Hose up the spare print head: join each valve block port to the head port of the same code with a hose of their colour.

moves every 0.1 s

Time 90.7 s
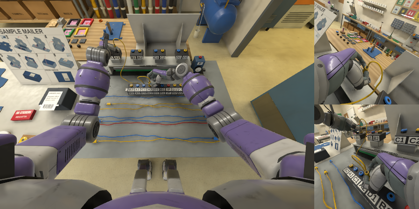C563 R487626349438572469452498588002t519535606i519559608m506545563r490543556e557589275 L441598393548555568582499443000t517464606i519441608m506455563r489457556e434590273 E500563

hold
hold
hold
L500504499
L500501499t502477486i505525478
L500500499
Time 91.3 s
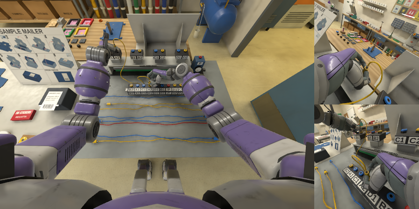C563 R487626349438572468452498588002t520535606i519559608m506545563r490543556e558589275 L441598393548556567582498443000t516464606i519442608m506455563r489457556e434590273 E500563

hold
hold
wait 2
Rt500524483i505475480
hold
hold
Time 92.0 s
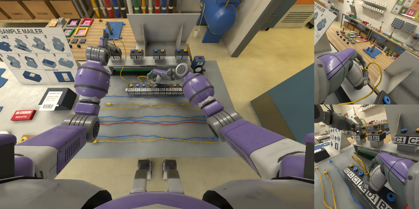C563 R487626349438572469452498588002t520535606i519559608m506545563r490543556e557589275 L442597393548556568582498443000t516463606i519442608m506455563r489457556e434590273 E500563

R500503499t499513493i502486492 L500502500t501488494i502515490
R500501500500500500500t501500500i500499500 L500501500t500500501i500501500
R499500501t500499500i499501500 Lt500501500i500499500
Rt500498500i497502500 Lt500502500i499498500
R499498500t500498500i499503500 Lt500502499i499498499
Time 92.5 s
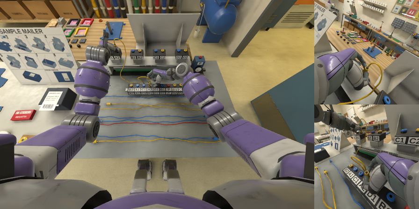C563 R487626349438572469452498588004t519533606i518560608m506545563r490543556e558589275 L442597392548556567582498443003t516466606i519440608m506455563r489457556e434590273 E500563

R500496500t500497500i500503500 Lt500502500i500498499
Rt499494500i499505500m500499504r500498504 Lt501506501i499494500m500501504r500502504
Rt498496500m500500506r500499505 Lt501506501i499495500m500500506r500501505
Rm500500506r500499505 Lt502504500i499497500m500500506r500501505
Rm500500506r500499506 Lt501501500m500500506r501501506
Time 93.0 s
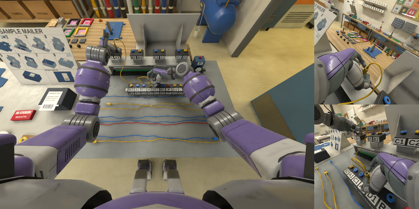C563 R487625349438572469452498588012t518528606i517565608m506545569r490542561e558589275 L442597393548556567582498443012t517472606i518434608m506455569r489458561e434590273 E500563

Rm500499505r500499505 Lm500501505
Rm500499504r500499504 Lm500501504r500501504
hold
hold
Rr500500501 Lm500500501
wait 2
R500491499498500502500t500505500i501495500 L499488501493500506500t500495500i500505500
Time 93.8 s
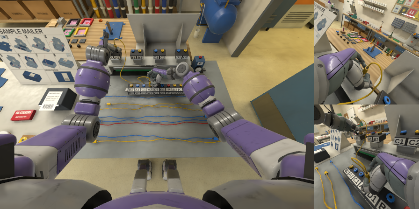C563 R487625348438572468452498588011t518528606i517566608m506544574r490540566e558589275 L442598392547558566582498443011t517472607i518434608m506457574r490460566e434590273 E500563

R500482499495500504500 L499478501488500511500
R501486501i501495500 L500483500491500508500i500505500
R501498500499500501500t500502500i500496500 L500498500i500505500
R500503500 L499503500t500499500
R500503500t500501500 L500503500t500498500
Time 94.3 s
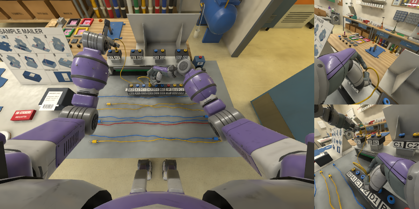C563 R487621348436568466453500588003t518534606i518559608m506544574r490540566e559588276 L441592392542568560582500443002t517467607i518442608m506457574r490460566e433585279 E500563

R500504500t500502500 L500505500t500497500i500501500
R500506500t500504498i501494497r500500499 L500506500t501496497i501505497m500500499r500500499
R499508500t500501500i500499500r500499500 L500508500t500500499i500501500m500499500r501500500
R499510499t500502498i500497499 L499510500t500499499i501503499
R499513499t501509495i501493497m500500497r500500497 L499513500t500494498i501506498m500500498r500500498
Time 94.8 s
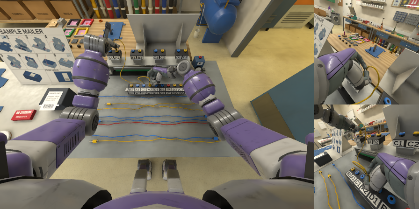C563 R487622349435568466453498588001t517534606i519556605m506544574r490540566e558588276 L441594393542568561582500443000t519464605i519445606m506456574r490460566e433586279 E500563

R499516498t502514492i502490495r500500497 L499516500t500490496i501509496m500500497r500500497
R499515498i502490497m500500497r500500497 L500516500t500491497i501508497
R500511499t501515492m500500497r500500497 Lt499493498i501507498m500500497r500500497
Rt500514492i500491497m500500497 Lt499494498i501506498m500500497r500500497
Rt499513493i498492497m500500497r500500497 Lt499496499i501505499m500500497
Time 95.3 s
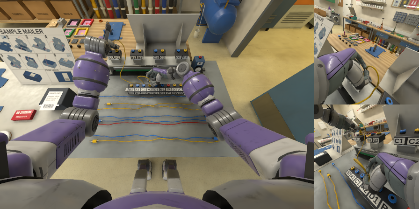C563 R486624349435568466453498588000t520534606i522554605m506544569r490540561e557588277 L441595393541567561582501443000t519463605i519445606m506456569r490460561e433586278 E500563

Ri499492498m500500498r500500498 Lt499497500i501503500m500500497r500500497
R503507500499500499500t500507497i501497500m500500501r500501500 Lt498498500i500502500m500500497
R504503501500500500500t498497500i499506503m500500502r500500504 Lt498499500m500500497r500499498
R503502501t497491503i498512503m500500506r500500506 Li499501501
Rt497489503i498513503m500500506r500500505 Li500502501r500499500
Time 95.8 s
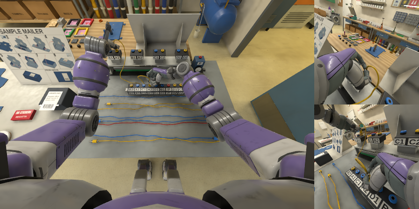C563 R486623349435568466452498588003t518533606i519559605m506544571r490540564e557589276 L441595393541568561582501443000t519463604i519445606m506456565r490459558e434586278 E500563

R502504501i497512503
R501505501498500499500t499497500 Lt499498500i500502500r500499500
R500504501i499501501
R499505501i500498500
hold
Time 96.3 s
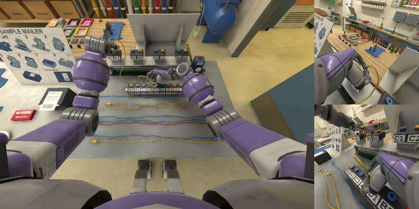C563 R486626348435568465452500588012t517528607i517567608m506544574r490540566e557589276 L441595393541568561582501443000t519463604i519445605m506456565r490458558e433586278 E500563

Li500503500m500499499r500500499
Lt498497500
Lm500499498r500499498
Lt499497500
hold
R500501501
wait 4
R500501502
hold
hold
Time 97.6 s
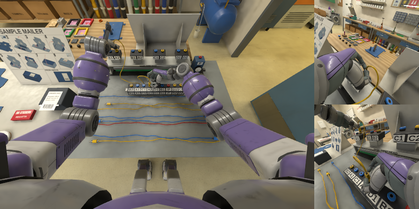C563 R487626349435568465452500588012t517528607i517566608m506544574r490540566e556588276 L441595393541568561582501443000t519463604i519445606m506455563r490457556e434586278 E500563

R499500501
hold
Rt500499500i500501500 L500508500499500500500t499499500i500502500m500500501r500501501
L500503500t498503501i499496501m500501505r500502504
R505495502 L497495496t498508503i498490502m500502508r500500507
R516484504501500499500 L492485487499500501500t498509502i498488502m500501509r500502508e488501494
R529474503501501496500 L486477478499501503500t499508501r500502507e480500489
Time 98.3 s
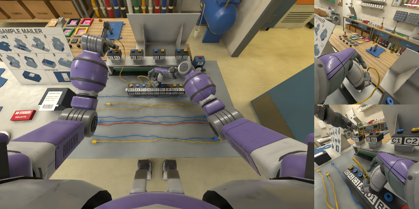C563 R490623349436569466453500588013t517527607i517567608m506544574r490540566e559588276 L439592390541569560582501443008t517469606i518437608m507457570r490458562e432587276 E500563

R541468498501501493500 L482477470497503506500m500500504r500502504
R548469491502502491500 L480482467495505509500
R552473485503503488500 L479488465493506511500
R553476480503503486500 L480492465492507512500
R554479477502503485500 L481496464491508514500
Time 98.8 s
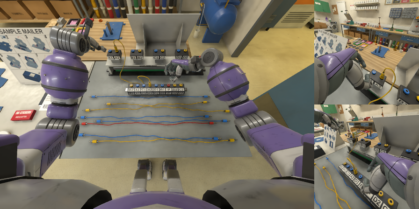C563 R516607344449582473458504590013t517527607i517567608m506544574r490540566e581584270 L428584372533580550576509436014t517474606i517433608m507457574r490460566e417586268 E500563

R553484473502503484500 L484501463490508515500
R553487470503504482500 L486505459489509516500
R551492467504504480500 L489509455489510518500e469492472
R550497463504505478500 L491513451488510520500e469490469
R548502461504505477500 L494516448487510521500
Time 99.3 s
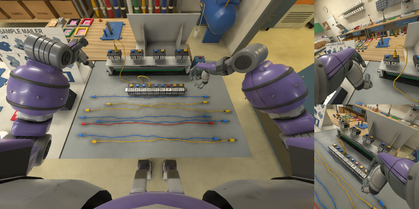C563 R545601327479596482468511594013t517527607i517567608m506544574r490540566e604574254 L420587348510595530560518422014t517474606i517433608m507457574r490460566e401582254 E500563

R546505463505505477500 L496518448487511521500
R546508465505506476500 L497521449486512522500
R543510471504506476500 L499522454486511521500
R544513476504506475500 L499524458486511522500
R544515480505505476500 L500525464486511522500
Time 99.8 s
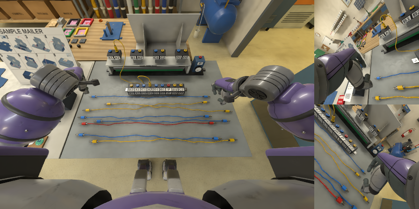C563 R568605312517598491483512598013t517527607i517567608m506544574r490540566e617558237 L418597324479597510537518409014t517474606i517433608m507457574r490460566e391576239 E500563

R545518480505505476500 L500527467486511521500
R545521477505506476500 L501530467486511521500e495494493
R541524470505506477500 L503533464487510520500e498498491
R535527459504505479500 L505534459489509519500
R523527451503504483500 L505533455491507515500
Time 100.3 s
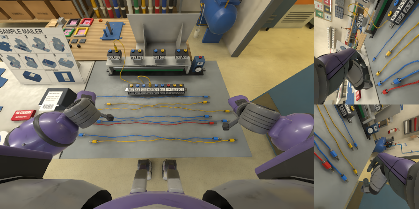C563 R594616296558581496498506600013t517527607i517567608m506544574r490540566e621549227 L417614302440580496512504401014t517474606i517433608m507457574r490460566e389574233 E500563

R511527444502503487500 L505532450493506511500
R501523448502502491500 L504526449495504507500
R495521456501502494500 L503522447497502504500e497493475
R494518467500501496500 L502519454498501502500e497492479
R496516477500501498500 L502517465e500495484
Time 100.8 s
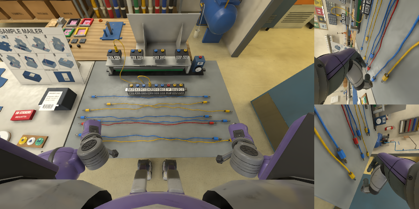C563 R596628271570571496502503600013t517527607i517567608m506544574r490540566e618554215 L418627275430571494505497400014t517474606i517433608m507457574r490460566e388572220 E500563

R498513486 L501513477499500501500
R499507494 L500507490
hold
hold
hold
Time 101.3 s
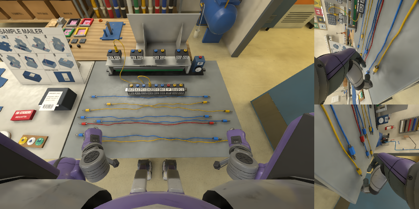C563 R595631267570571495503503600013t517527607i517567608m506544574r490540566e616556212 L418630269429571494505496400014t517474606i517433608m507457574r490460566e388571217 E500563

hold
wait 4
R501500499
hold
hold
hold
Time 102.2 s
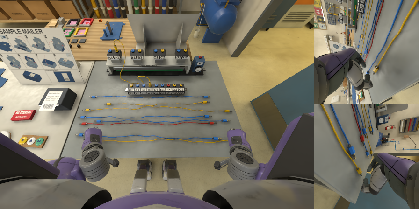C563 R595631267570571495503503600013t517527607i517567608m506544574r490540566e616555212 L418630269430571494505496400014t517474606i517433608m507457574r490460566e388571217 E500563

R499507504500495500500 L500509499500501500500
R498515507500491499500 L499517498
R498517505500493499500 L499519497501501500500
R499515503500496500500 L500514496
R500512501 L500508492
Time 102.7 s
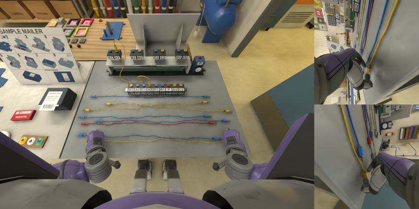C563 R595639269571570502493504600013t517527607i517567608m506544574r490540566e615558211 L418638267429571495503497400014t517474606i517433608m507457574r490460566e390573215 E500563

R500508501e499503502 L501503490
R500504500 L500500493
L500500498
L500502505
Ri500501501 L500504509
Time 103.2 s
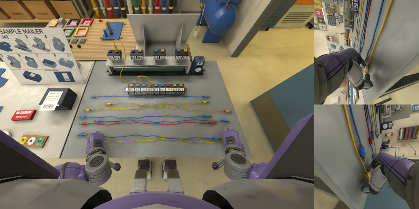C563 R595640270571570503493503600013t517527607i517566607m506544574r490540566e614559212 L418639266429571495503497400014t517474606i517433608m507457574r490460566e390573215 E500563

L500505507
Rt501500499 L500505502
L500503500
Ri500502501
hold
Rt500500501 Lt500499500
Rt500502501i500499501 Lt500497500i500502501
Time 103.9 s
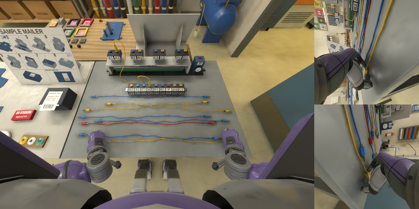C563 R595640270571571503493503600013t518527606i517567607m506544574r490540566e614559212 L418640268429571496504498400013t517473606i517433607m507457574r490460566e391574215 E500563

Rt500505501i500496501 Lt500495500i500504501
hold
Ri500495501 Li501505500
Ri500495500 Lt501498500i501505500
Rt500501500 Li501505500
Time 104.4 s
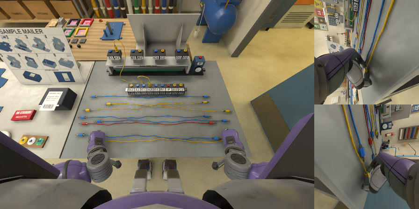C563 R595640270571571503493503600006t517532607i518563608m506544574r490540566e614559212 L418640268430571496504498400006t517468606i518437608m507457574r490460566e391574215 E500563

Rt500502500i501495500 Lt500498500i500505500
Rt500502500i500495500 Lt500498500i501505500
Rt500503499 Lt500497500i501505500
Rt500499499i500499500 Lt500497500i501505500
Rt501503498i501496498m500500498r500500499 Lt500499499i500503499
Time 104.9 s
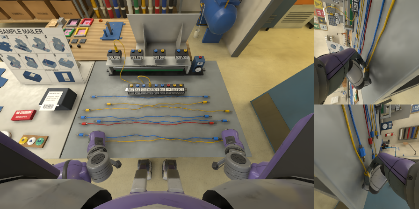C563 R595640270571571503493503600004t517533606i518561608m506544574r490540566e614559212 L418639268430571496504498400003t517466607i518439608m507457574r490460566e391574215 E500563

Rt502508496i502491496m500500497r500500497 Lt501494496i501508496m500500497r500500498
Rt502511494i502489494m500500497 Lt501489494i502512494r500500497
Ri502489495m500500497r500500497 Li503512494m500500497
Rt501511495i502488495m500500497r500500497 Lt502489494m500500497r500500497
Rm500500497 Lm500500497r500500497
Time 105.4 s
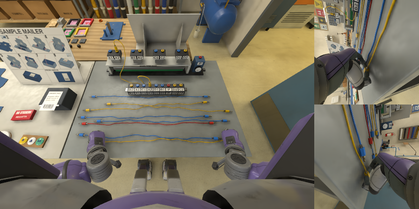C563 R595640270571571503493503600003t517534606i518560607m507544569r490541561e614559212 L418639268429571496504498400002t518465606i520440608m507457570r490460562e391574215 E500563

Rm500500497r500500497 Li501512494m500500497
Rm500500497r500501497 Lt501489494m500500497r500500497
hold
Rm500500497r500501498 Lm500500497r500499497
Rt502513493i503486493m500500497r500501498 Lt502486492i502514492m500500497
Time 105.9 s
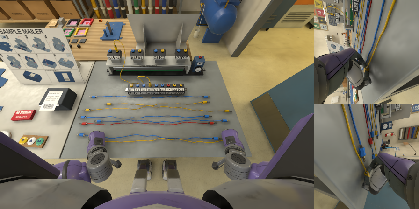C563 R595640270571571503493503600003t517534606i518560607m507544566r490542558e614559212 L418639268430571496504498400002t518466606i519440607m507457566r490460559e391574215 E500563

Rt502517490i503483490 Lt502483490i503518490r500499498
R500503497i503483490m500501498r500501499 L501504496t502482489i502518489m500499498r500499499
R500504495t503519489i501484490 Lr500499499
R501503495t503517490 L500503496m500499499
R501502497 L500504495r499499499
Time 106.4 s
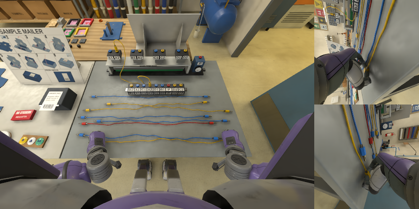C563 R595640269571571503493503600001t518536605i518558607m507545563r490543556e614559212 L418639267430571496504498400003t518465606i519440608m507455563r490458557e391574215 E500563

L500504496
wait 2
L500504496
hold
L500504495
L500504494
hold
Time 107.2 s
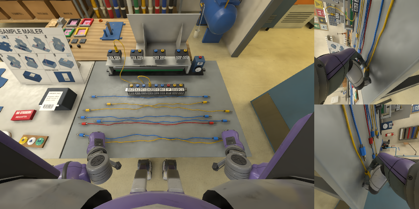C563 R595640269571571503493503600001t518536605i518558607m507545563r490543556e614559211 L418639267430571496504498400003t518465606i519440608m507455563r489457556e391573214 E500563

hold
hold
L500502498499500500500t502484490i502517490m500500501r500500501
L500500500500500500500t501493495i501508495m500501505r501501504
L500500500t500503499i499497499m500501506r500500507
Lt500508501i499493500m500502508r501502509
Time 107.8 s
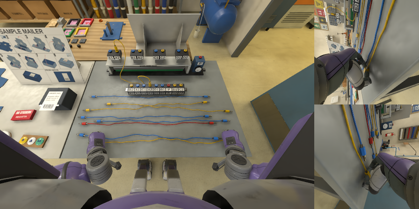C563 R595640269571571503493503600001t518536605i518558607m507545563r490543556e615559212 L419639267430571497504499400004t518467605i519439606m507457568r490458561e391573214 E500563

Lt499509502i498492501m500500507
L500498500t500506501i498493501
L500490500t500502500i498495501
L500481500i499499500
L500479500t500499500i500501500e493493504
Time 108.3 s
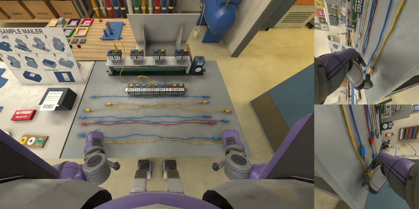C563 R595640269571571503493503600001t518536605i518558607m507545563r490543556e614559212 L419634267430571496504499400015t518474607i517431608m507456574r490460566e389572215 E500563

L500481500e493493505
L500489500i500502500
Rt502516491i504483489 L500496500
hold
hold
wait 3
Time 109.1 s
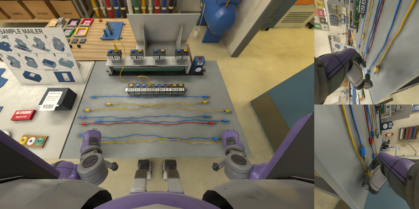C563 R595640269571571503493503600001t518536605i518558607m507545563r490543556e615559212 L418630267430571496504499400013t517473607i517433608m507456574r490460566e388570216 E500563

L501511499499500500500
L502520498
L502520497499500500500
L501515496499500500500
L500509492
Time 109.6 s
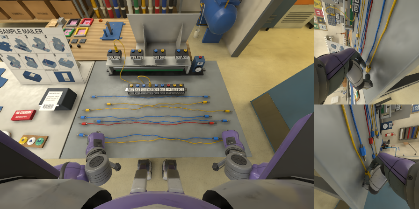C563 R595640269571571503493503600001t518536605i518558607m507545563r490543556e615559212 L419638265429571495504497400013t517473607i517433608m507456574r490460566e390573215 E500563

L501503487
L501500490
L500500497
L499502504
L500504509
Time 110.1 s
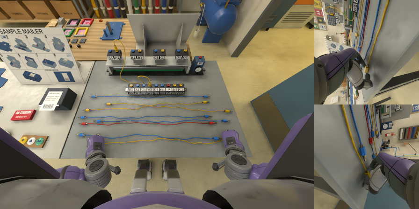C563 R595640269571571503493503600001t518536605i518558607m507545563r490543556e615559212 L419638263430571495504497400013t517473607i517433608m507456574r490460566e390572213 E500563

L500505507
L500505502
Rt501516492
hold
L501503500i500499501
hold
Lt500498500i500502501
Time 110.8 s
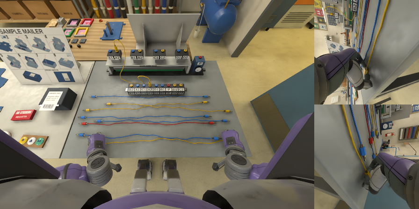C563 R595640269571571503493503600001t518536605i518558607m507545563r490543556e614559212 L419640265429571495504497400013t517473607i517434607m507456574r490460566e391573214 E500563

Lt501495500i501504501
hold
Li501505501
Lt500498500
Lt500498500i500505500
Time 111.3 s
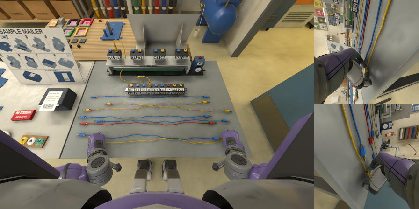C563 R595640269571571503493503600001t518536605i518558607m507545563r490543556e614559212 L419639265429571496504498400007t517469607i518436608m507456574r490460566e391573214 E500563

Lt500498500i501505500
Lt500498500i501505500
Lt500497500i500505500
Lt500500499i500502499
Lt501496497i501506497m500500498r500500498
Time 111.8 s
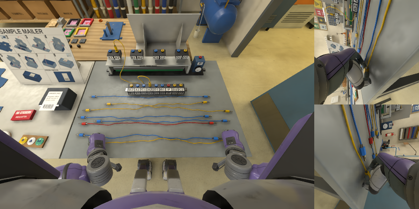C563 R595640269571571503493503600001t518536605i518558607m507545563r490543556e614559212 L419639265430571496504498400003t517466607i518439608m507456574r490460566e391573214 E500563

Lt502491494i502510494m500500497r500500497
Lt502489494i502511495m500500497
L500503498i502511495m500500497r500500497
Lm500500497r500500497
Lm500500497
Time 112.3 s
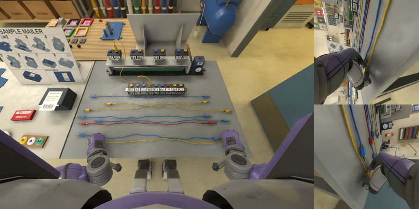C563 R595640269571571503493503600001t518536605i518558607m507545563r490543556e614559212 L419640265430571495504497400003t517466606i518440607m507456568r491460561e391573214 E500563

Lm500500497r500500497
Lt502487493i502513494m500500497
L500503497t503483491i504517492m500500497r500499497
Lt503483490i504517491m500500497
L500503496t503482490i504517491m500499498r499499498
L500503496m500499498r499499498
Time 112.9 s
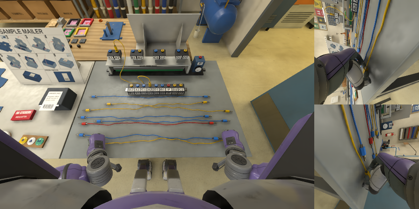C563 R595640269571571503493503600001t518536605i518558607m507545563r490543556e614559211 L419640265430571496504497400002t517465606i518441607m507456564r490459557e391573214 E500563

hold
hold
R499489501t501514493 L500490503500500500500
R497476506500500501500t500513494i503484490 L501477511501500499500t502485491i503515492r500499500
R496469518500499502500t500511495i503486491r500501499 L500469528502499499500t502487492i503512493e493497516
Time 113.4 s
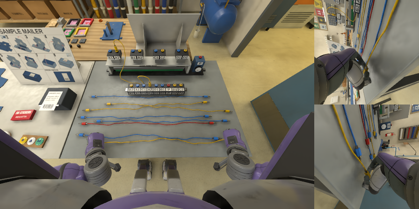C563 R594636270570571503493503600001t518536606i518558607m507545563r490543556e616556213 L419636265430571496504498400002t518465606i518441607m507455563r490458556e390572214 E500563

R495470528499499502500t499506498i502490494m500501499 L498470542501499498500t501492495i502508496m500499499r500499499
R495472539499500502500t499503499i500493496 L497472552501499498500t501495497i500505498
R495473548499500503500 L496472556501498497500
R494471554499499504500i501494496 L495470556502498496500i499505498
R492468555499499504500m500499501 L494468552503498496500r500500501e500502531
